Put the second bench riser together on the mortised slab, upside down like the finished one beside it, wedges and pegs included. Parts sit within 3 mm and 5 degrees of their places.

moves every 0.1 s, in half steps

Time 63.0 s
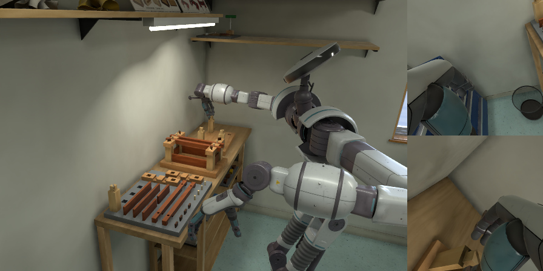C522 R517685827529596492528500596051t521522653i529593655m506593654e594634745 L514665450500600500600500503119t522514652i530370654m506370654e646611407

Re494528492
Re492530493
R500500500e491530491
R502504499e490534489
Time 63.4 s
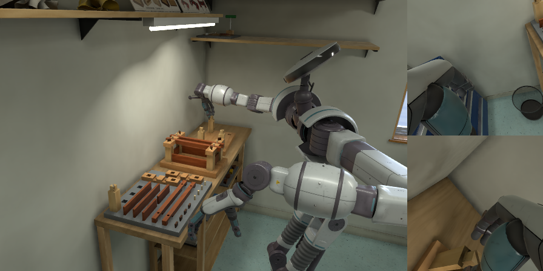C522 R517685827528596492528500596051t521522653i529593655m506593654e592640744 L514666450500600500600500503119t522514652i530370654m506370654e646611407

Re488534488
Re485534487
Re485534487
Re485532487
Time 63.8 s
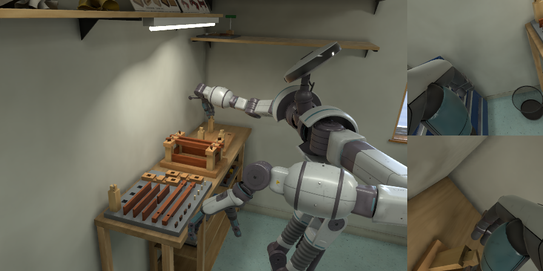C522 R518685827528596492528500596051t521522653i529593655m506593654e590647741 L514665450500600500600500503119t522514652i530370654m506370654e646611407

Re482532484
Re479532483
R500502500e478532482
R499504498499500498500e477532480
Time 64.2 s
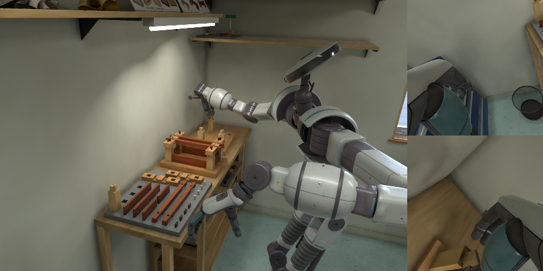C522 R518685827528596492528500596051t521522653i529593655m506593654e586653737 L514666450500600500600500503119t522514652i530370654m506370654e646611407

Re475528481
Re477526480
R500502500e475528479
Re474526477
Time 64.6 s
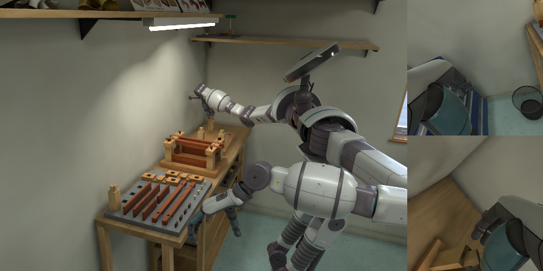C522 R517685827528596492528500596051t521522653i529593655m506593654e581659733 L514665450500600500600500503119t522514652i530370654m506370654e646611407

Re474526477
Re474520477
R499502498e470522474
Re468518475
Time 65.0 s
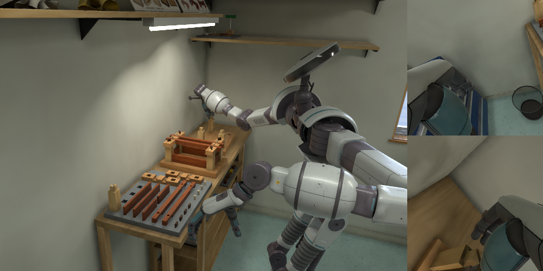C522 R518686827528596492528500596051t521522653i529593655m506593654e575664729 L514665450500600500600500503119t522514652i530370654m506370654e646611407

Re468518475
Re468516475
Re466514474
R499502498501498497500e466512474
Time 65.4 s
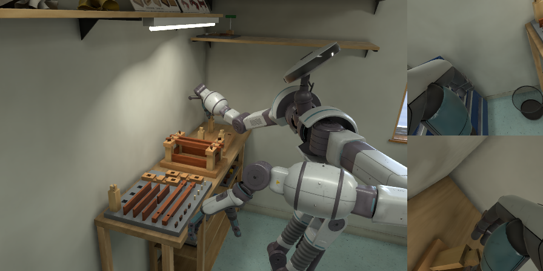C522 R518685827528596492528500596051t521522653i529593655m506593654e569667724 L514665450500600500600500503119t522514652i530370654m506370654e646611407

Re465508472
R497500499t500501500i500499500m500499500e466508474
R489488472501500502500e472520469
R475472432502500504500
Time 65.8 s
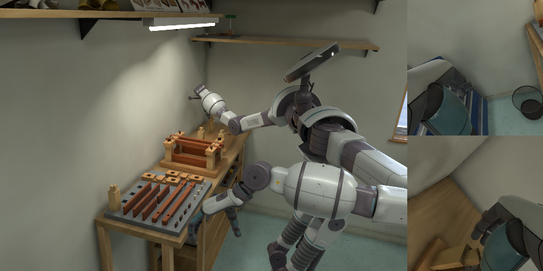C522 R517685825528596492528500596049t521523653i529593655m506593654e562670718 L514666450500600500600500503119t522514652i530370654m506370654e646611407

R466466395503500507500e479558441
R465478370503500507500e471574421
R465492357502502508500e446576386
R465492357502502508500e420560359
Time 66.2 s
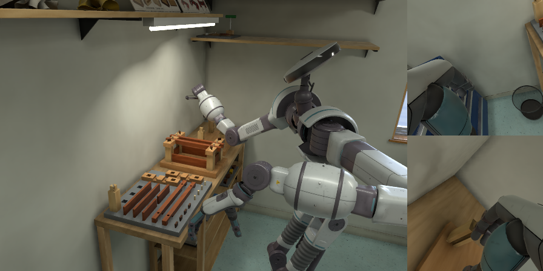C522 R510680801521598495528499596049t521523653i529593655m506593654e556684701 L514666450500600500600500503119t522514652i530370654m506370654e646611407

R465494357502502508500e427548360
R452510352499500507500e456550379
R493498508500502500500 L486496509 B501500498
R502496504 B500500498
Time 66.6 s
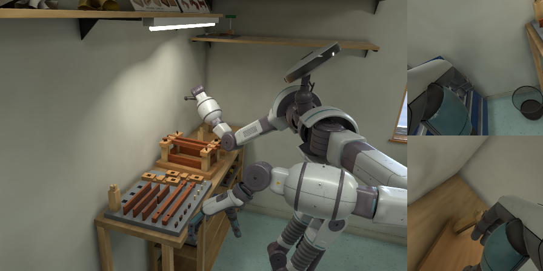C522 R508679793520598496528499596049t521523653i529592655m506592654e551686693 L514665450500600500600500503119t522514652i530370654m506370654e646611407

hold
hold
L501500497
hold
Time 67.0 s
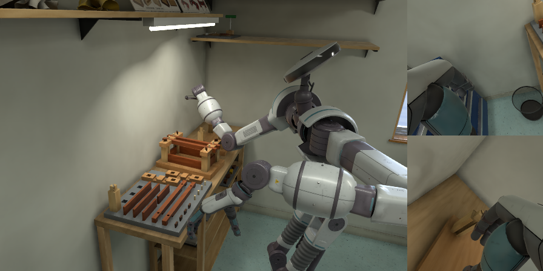C522 R510678793519598496529499596049t521523653i529592655m506592654e551686693 L513665451500600500600500502119t522514652i530370654m506370654e645611407

R502500504501500502500
R507498510504500503500
R512494516504500505500e520502515
R517488521506500504500e533504527
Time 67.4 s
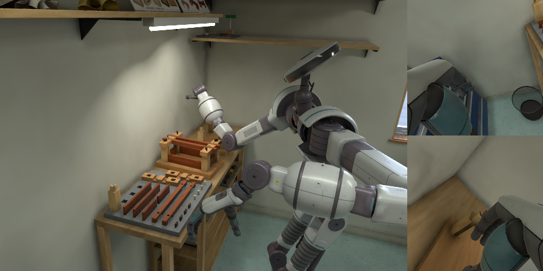C522 R510678795517598497529498596049t521523653i529592655m506592654e553687694 L513665451500600500600500502119t522514652i530370654m506370654e645611407

R519482526509500505500e541504534
R521480530511500508500e547506537
R523472533511500510500e554502543
R524468533512498512500e563500548
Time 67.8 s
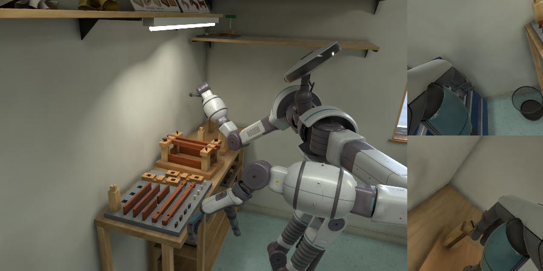C522 R515673801512599505529492595049t521523653i529592655m506592654e562687702 L513665451500600500600500502119t522514652i530370654m506370654e645611407

R522464532514496511500e569496551
R519456531514494511500e573490556
R514452524514494511500e577484559
R509448518514492511500e579478560
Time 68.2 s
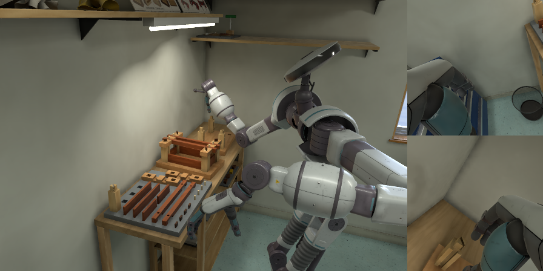C522 R518665808505599515527484595049t521523653i529592655m506592654e577686714 L513665451500600500600500502119t522514652i530370654m506370654e645611407

R500446509512488512500e581472559
R494446501511486510500e579464560
R487450491509484509500e578456556
R480454481508482507500e574450553
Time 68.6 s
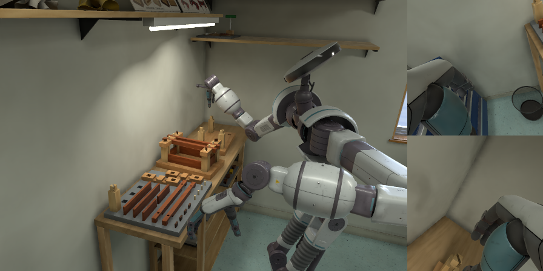C522 R516654808497597524519477595049t521523653i529592655m506592654e594678726 L513665451500600500600500502119t522514652i530370654m506370654e645611407

R475458470505482506500e569444551
R470468461504482503500e563442548
R466474452501480502500e554436543
R466482448497480499500e548434539
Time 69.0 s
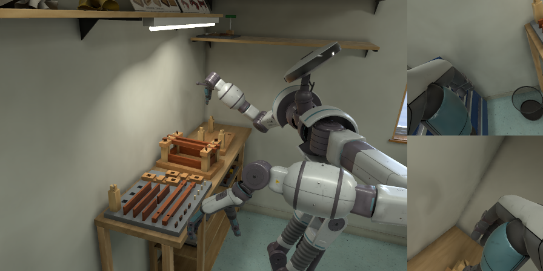C522 R510647801492596527507473596049t521523653i529592655m506592654e607666736 L513665451500600500600500502119t522514652i530370654m506370654e645611407

R468492442496482497500e539434535
R469502440494482496500e534438530
R472504440494484496500e525440525
R477510442493486495500e519444522
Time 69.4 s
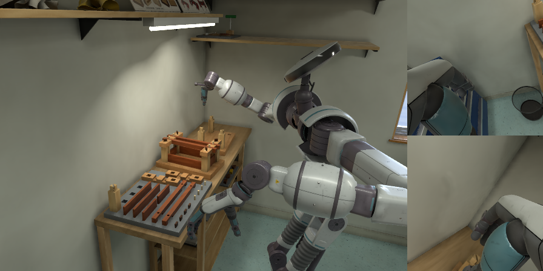C522 R504647788492597524494476597049t521523653i529592655m506592654e614653743 L513665451500600500600500502119t522514652i530370654m506370654e645611407

R480514445492488493500e513450518
R483516451492488493500e509456514
R488516457493490495500e507462510
R493512466494494496500e506470508
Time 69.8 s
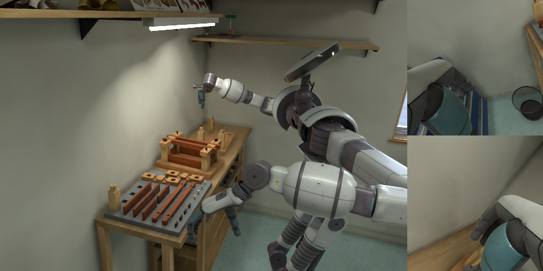C522 R501651778495598519485480597049t521523653i529592655m506592654e616643746 L513665451500600500600500502119t522514652i530370654m506370654e645610407

R494512474496496495500e501478506
R497508484e502488504
hold
R499500498
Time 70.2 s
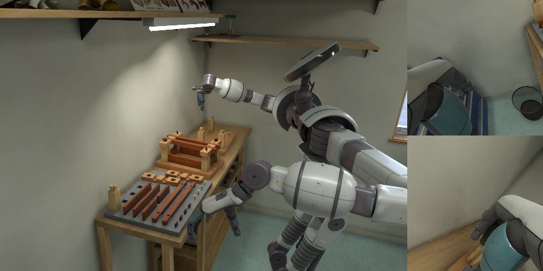C522 R500652774497598518483482597049t521523653i529592655m506592654e616640747 L513665451500600500600500502119t522514652i530370654m506370654e645611407

hold
R500500500
hold
hold
R496498497500498500500
